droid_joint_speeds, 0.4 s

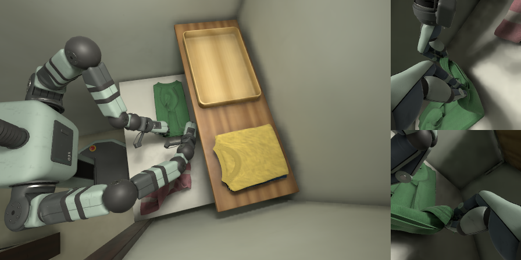R joints 112 2 25 68 -26 -18 -51, 610 64 94, 11 29 -95, 36 88 31, 1, tips 11 29 105, 18 41 105, 4 45 106, -11 38 102. L joints 137 0 44 120 47 16 22, 484 51 95, 7 1 -100, -100 -3 -8, 0, tips 11 -32 105, 14 -44 106, 4 -44 105, -11 -38 103. Torso joints 622. Base. Camera 512 -224 965, 14 30 -94, 98 -14 10

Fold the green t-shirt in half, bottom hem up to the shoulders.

[-0.01, -0.14, 0.07, -0.09, 0.07, 0.04, 0.08, 1.00, 0.000, 0.000, 0.000, 0.000, 0.000, 0.000, 0.000, 0.000, 0.000, 0.000, 0.000, 0.000, 0.08, 0.15, -0.09, 0.13, 0.02, 0.00, 0.05, 1.00, 0.000, 0.000, 0.000, 0.000, 0.000, 0.000, 0.000, 0.000, 0.000, 0.000, 0.000, 0.000, 0.000, 0.000, 0.000, 0.000]
